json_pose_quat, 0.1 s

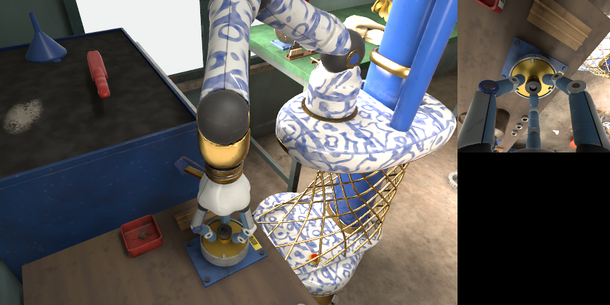R 503 295 869, 0 -1 -100, -100 -8 0, 34, tips 0 -25 147, 22 12 147, -21 13 147. Camera 634 645 1366, -29 -71 -64, -93 37 0
{"arm": {"position": [0.503, 0.295, 0.869], "rotation": [0.003, 0.734, -0.680, 0.004], "gripper": 0.034, "thumb": [0.000, -0.025, 0.147], "index": [0.022, 0.012, 0.147], "middle": [-0.021, 0.013, 0.147]}}

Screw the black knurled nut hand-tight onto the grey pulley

{"arm": {"rotation": [0.004, 0.878, -0.478, 0.000], "middle": [-0.022, 0.013, 0.147]}}
